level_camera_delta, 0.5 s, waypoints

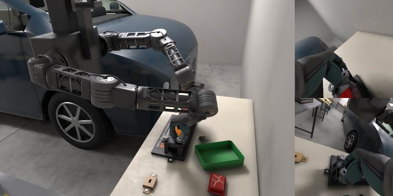R 100 557 709, 1 100 -1, -69 1 72, 19, tips 15 28 124, 24 61 126, 6 63 126, -10 40 65. L 213 552 988, 0 100 1, -51 1 -86, 19, tips 15 -29 124, 24 -63 125, 6 -63 125, -10 -41 65. Base. Camera 1517, -3 45 89, 100 6 0

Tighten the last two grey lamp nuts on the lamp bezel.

R501500498501605499484t501515496i498493498m500492497r500500494 L501500500499615500484t501486496i499508498m500506498r500500494 B500500500
